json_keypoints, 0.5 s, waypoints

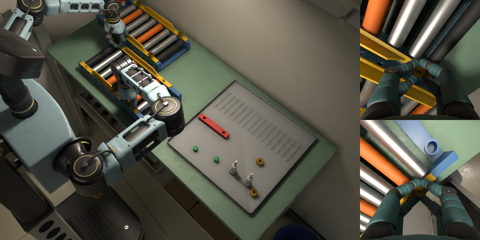R 402 52 79, 0 0 -100, -68 -73 -1, 0, tips 19 -5 132, 19 8 131, -19 6 132, -19 -7 131. L 575 347 79, 0 0 -100, -58 82 0, 0, tips 19 5 131, 19 -8 132, -19 -11 131, -19 5 131. Base. Camera -17 -666 1264, 37 38 -85, 72 -69 0
{"right": {"points": [401.9, 51.9, 199.2, 409.0, 59.8, 79.3, 395.4, 45.1, 79.2], "thumb": [19.0, -5.3, 131.6], "index": [18.6, 8.1, 131.4], "middle": [-18.6, 6.2, 131.5], "ring": [-18.6, -7.1, 131.3]}, "left": {"points": [574.7, 346.5, 199.0, 569.0, 355.1, 79.0, 580.5, 338.7, 79.0], "thumb": [18.8, 5.2, 131.3], "index": [18.6, -7.9, 131.6], "middle": [-18.6, -11.5, 130.6], "ring": [-18.6, 5.1, 131.0]}, "base": [0.0, 0.0, 0.000]}

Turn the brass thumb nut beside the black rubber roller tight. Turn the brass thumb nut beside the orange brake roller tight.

{"right": {"points": [401.4, 53.0, 198.9, 410.7, 48.9, 78.9, 392.4, 56.8, 78.9], "thumb": [18.4, 6.4, 125.2], "index": [18.6, -9.1, 122.7], "middle": [-18.6, -9.5, 122.8], "ring": [-18.6, 8.9, 122.8]}, "left": {"points": [574.7, 348.0, 198.2, 580.5, 355.8, 78.2, 568.8, 339.6, 78.2], "thumb": [18.8, -6.1, 125.5], "index": [18.6, 8.1, 123.1], "middle": [-18.6, 5.5, 124.0], "ring": [-18.6, -11.3, 122.4]}, "base": [0.1, -0.2, 0.000]}
